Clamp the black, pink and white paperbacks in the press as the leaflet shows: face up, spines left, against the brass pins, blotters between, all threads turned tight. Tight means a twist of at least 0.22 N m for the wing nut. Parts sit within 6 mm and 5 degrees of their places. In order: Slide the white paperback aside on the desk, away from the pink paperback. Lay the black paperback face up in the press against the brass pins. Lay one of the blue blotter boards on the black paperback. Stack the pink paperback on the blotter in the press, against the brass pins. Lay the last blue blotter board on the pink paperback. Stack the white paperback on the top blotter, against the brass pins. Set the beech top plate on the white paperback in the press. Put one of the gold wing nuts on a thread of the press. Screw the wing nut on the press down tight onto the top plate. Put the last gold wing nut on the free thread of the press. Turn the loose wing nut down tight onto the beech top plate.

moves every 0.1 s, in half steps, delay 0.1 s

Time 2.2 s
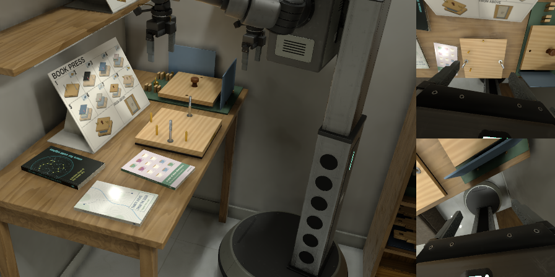C531 R549662667500600500551500586110e536548708 L465639619500600500551500586110e458560560

hold
B500500503
B498500509
B496500519
B495500529
B494500539
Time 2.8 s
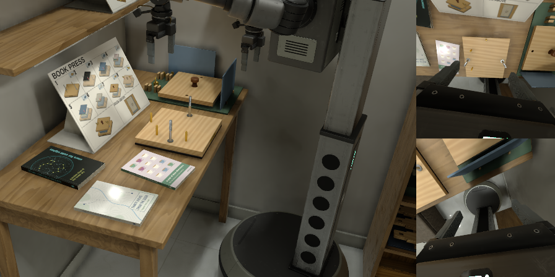C531 R547662664500600500547500588110e532548704 L466639612500600500546500589110e462560552

L501500494 B492500547
R500500498 B490500555
B489499562
B489499568
B488499571
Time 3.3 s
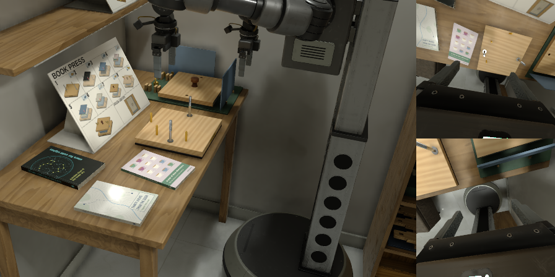C531 R541662649500600500527500596110e518548685 L472639580500600500527500596110e481560522

B487499576
R500500500 B486499579
L502498498 B486499580
B486499581
B486499580
